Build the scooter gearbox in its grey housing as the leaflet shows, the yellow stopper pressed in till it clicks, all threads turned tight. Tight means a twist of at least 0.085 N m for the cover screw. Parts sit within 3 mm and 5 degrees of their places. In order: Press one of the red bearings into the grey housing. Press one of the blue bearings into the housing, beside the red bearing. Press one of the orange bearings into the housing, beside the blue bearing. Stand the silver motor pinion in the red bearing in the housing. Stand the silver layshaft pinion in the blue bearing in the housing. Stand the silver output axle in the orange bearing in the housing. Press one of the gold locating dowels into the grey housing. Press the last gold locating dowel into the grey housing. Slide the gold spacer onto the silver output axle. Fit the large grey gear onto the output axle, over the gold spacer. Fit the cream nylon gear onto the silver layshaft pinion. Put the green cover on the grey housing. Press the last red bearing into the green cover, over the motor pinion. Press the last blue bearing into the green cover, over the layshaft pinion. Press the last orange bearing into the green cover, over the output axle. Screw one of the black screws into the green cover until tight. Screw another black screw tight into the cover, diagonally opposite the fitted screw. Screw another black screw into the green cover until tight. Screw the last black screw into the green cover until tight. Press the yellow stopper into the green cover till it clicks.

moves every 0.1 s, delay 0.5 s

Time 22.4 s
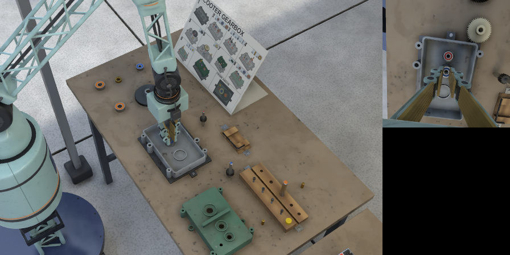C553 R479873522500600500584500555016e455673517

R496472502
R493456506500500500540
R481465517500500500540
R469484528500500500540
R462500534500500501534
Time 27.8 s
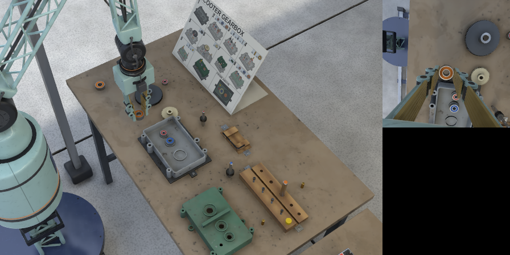C553 R451864543499600500584500555039e436663536

R537504463
R533508467
R527511472
R518513482
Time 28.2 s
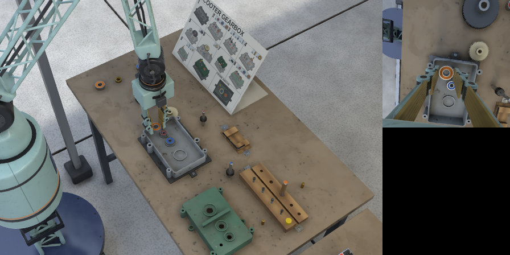C553 R466864530499600502584500555039e445664520

R509511491
R503507498
hold
hold
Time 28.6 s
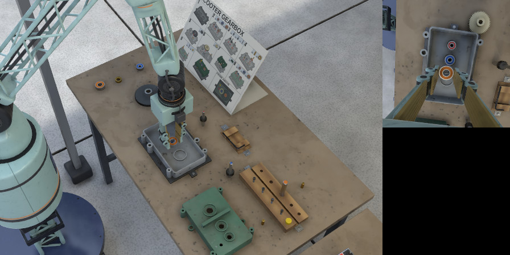C553 R483866513498600502584500555039e452668507

R500505500
R500510499
R500511500
R500508500
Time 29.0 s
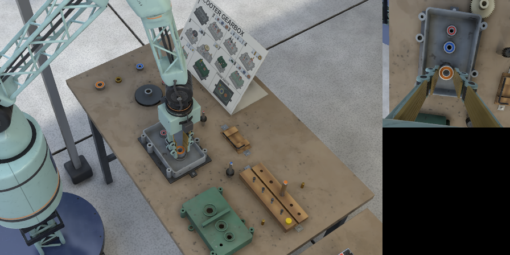C553 R488870508500600501584500555039e457672504

hold
R500502500500500500511
hold
hold
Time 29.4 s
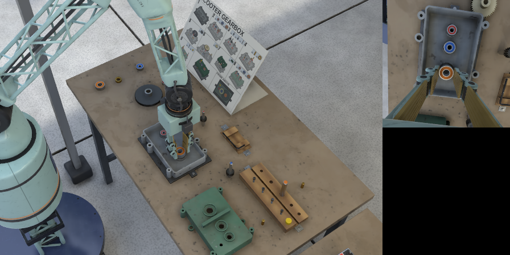C553 R488872508500600500584500555039e458674504

hold
R500498500
R500494500
R500489500
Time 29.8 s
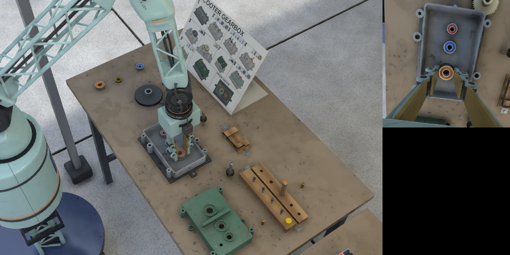C553 R488874508500600500584500555040e460675505

R500489500
R500492500
R500496500
R500498500
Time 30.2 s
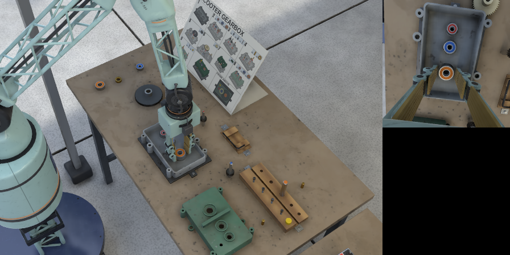C553 R488874508500600500584500555050e460675505

hold
R500500500500500500472
hold
hold
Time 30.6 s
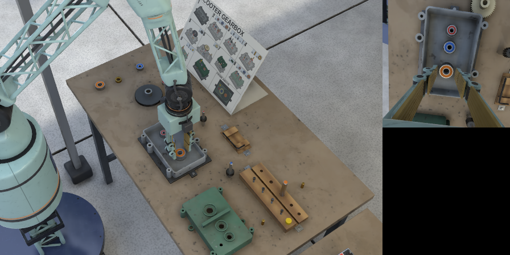C553 R488870508500600500584500555050e457672504

hold
hold
hold
R500502500
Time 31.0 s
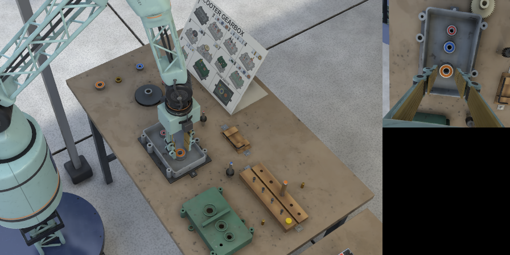C553 R488870508500600500584500555048e456672504

R500506500
R500510500
R500511500
R499511500
R499514500
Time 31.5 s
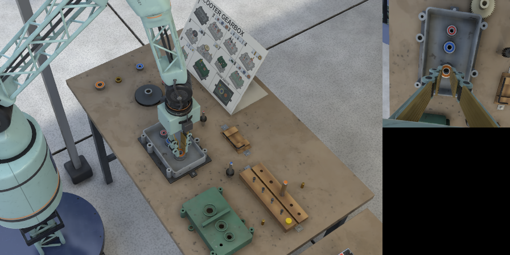C553 R488870508500600500584500555022e456672504

R499515500
R499516500
hold
hold
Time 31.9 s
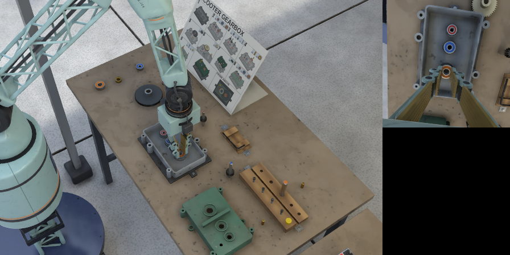C553 R488872508500600500584500555022e458674504

R499505500
R499492500500500501507
R500472502
R504454507
R510454517
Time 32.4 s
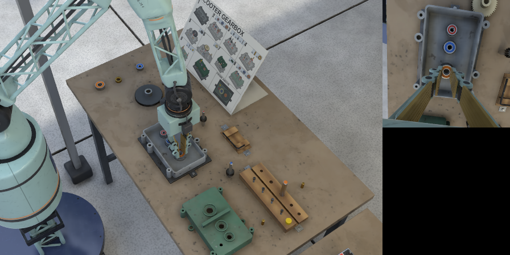C553 R488872508500600500584500555022e458674504

R518464528
R524479538
R527491544500500500500
R528500546
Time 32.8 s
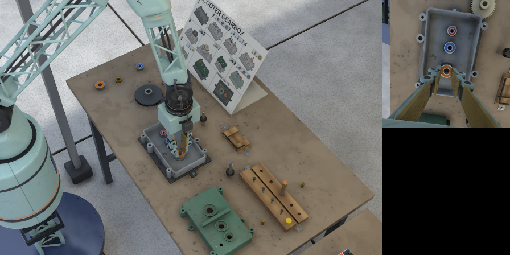C553 R488867508499600500584500555029e454670504

R528502546
R525504541
R522506535
R515506524
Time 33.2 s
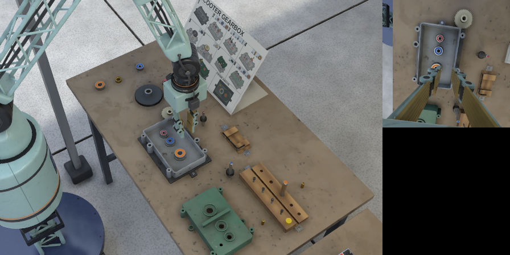C553 R495851519500600500584500555029e443661510

R509505515
R504503507
R501501502501499499500
hold
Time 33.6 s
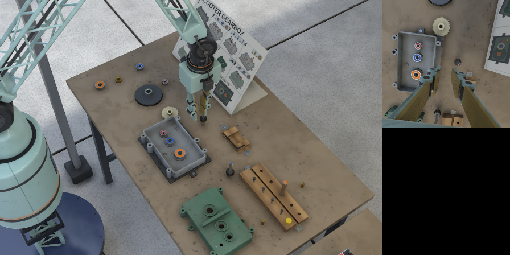C553 R505851535499600499584501555029e447667521

hold
R499508500
R498517501
R498522501
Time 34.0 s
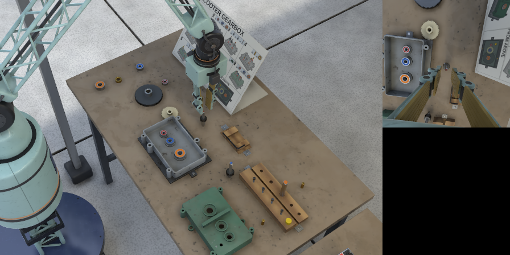C553 R510854545499600499584501555029e450670526

R499520501
R500514500
R500509500
hold
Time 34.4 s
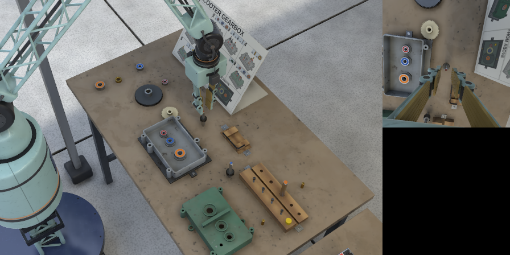C553 R510855545500600500583500556029e451671526

hold
R500500500
R500500500500500500471
hold
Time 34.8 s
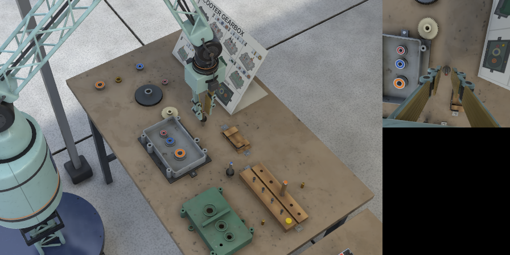C553 R510863545500600500583501556029e455676528

hold
hold
hold
hold
hold
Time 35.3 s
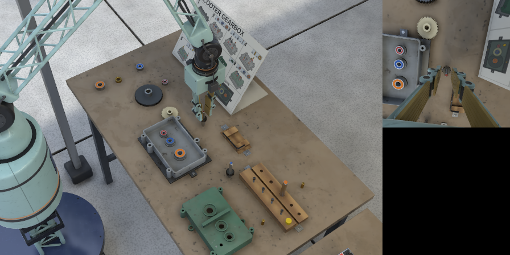C553 R510864545500600500583500556029e456676528

hold
R499489499
R496478498
R485467495
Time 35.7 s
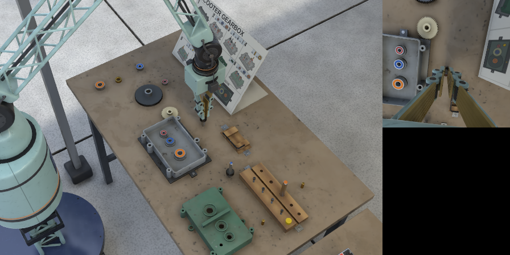C553 R510864545500600500583500556008e456676528

R473466491
R461474486
R454486483
R452498483
R451501483500501502500
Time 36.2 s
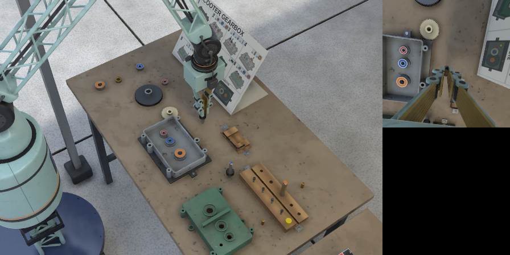C553 R509859545500600500583500556008e453673527

R456506485
R463509487
R477512492
R489511496
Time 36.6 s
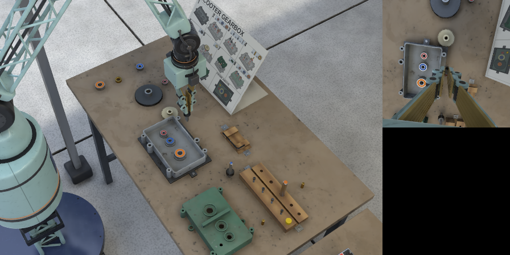C553 R492849538502600501583498556008e439660522

R497507499
hold
hold
hold
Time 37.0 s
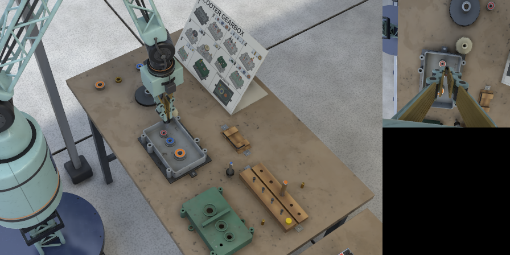C553 R475851533502600501584498555008e433656519

R499504500
R499509500
R500511500
R500510499
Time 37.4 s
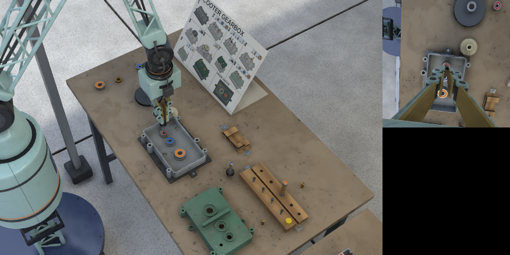C553 R472854532500600500584500555008e436658520

R500508500
R500508500
R500504500
hold
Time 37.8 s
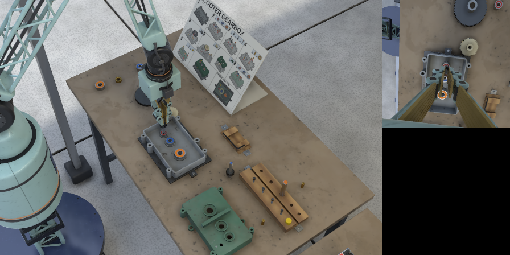C553 R472856532500600500584500555008e437659521

hold
R500501500500500500511
hold
hold
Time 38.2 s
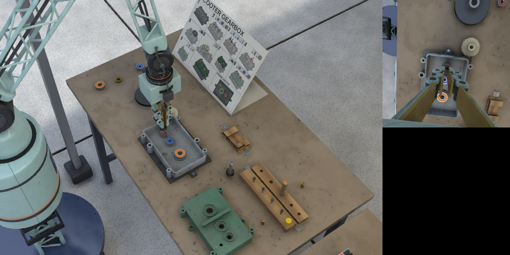C553 R472860532500600500584500555008e441662522

hold
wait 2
R500494500
R500484500
R500471500
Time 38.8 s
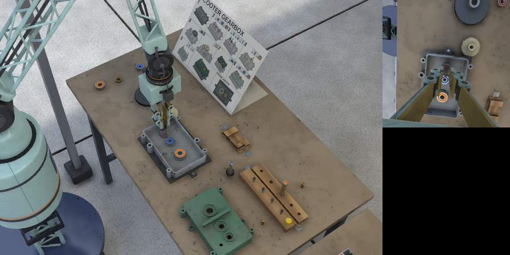C553 R472860532500600500584500555019e441662522

R501459500
R510460493500500500512
R525473481
R538491473
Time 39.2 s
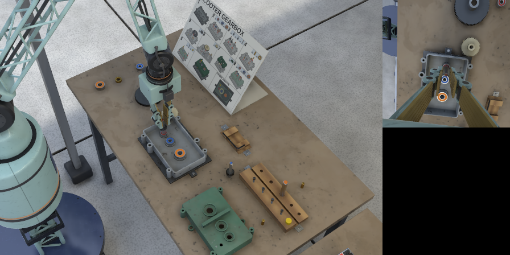C553 R472859532500600500584500555019e441662522

R543500469
R543504469
R543507468
R543507468
